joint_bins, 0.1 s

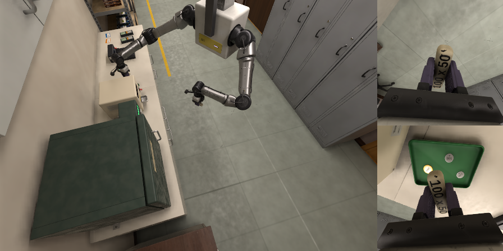R joints 49 48 -46 57 63 -85 -16, 577 -527 185, 0 1 -100, 26 -97 -1, 23. L joints 40 37 -77 119 46 -92 -3, 342 122 135, 0 0 -100, -98 -18 0, 23. Torso joints 433. Base. Camera 940 645 1161, -33 -37 -87, -69 72 -4

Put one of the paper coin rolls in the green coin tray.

128 126 128 124 127 130 126 0 128 128 128 128 128 128 128 1 128 128 128 128
